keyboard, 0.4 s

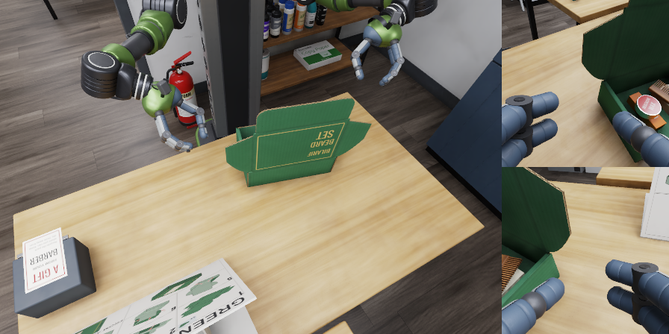R -125 516 436, 63 53 -57, -67 0 -74, 32, tips 0 -25 145, 12 24 146, -12 24 146. L 312 468 604, -23 53 -82, -96 0 27, 42, tips 0 30 145, 12 -29 147, -12 -29 147. Base. Camera 1517, 1 82 57, 100 -1 0

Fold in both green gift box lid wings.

R> d46 r8 s35 i1 q8 j1 L> a7 f19 s68 i1 e9 l1 x6 thumb 0 -6 -1 index 0 6 -1 middle 0 6 -1
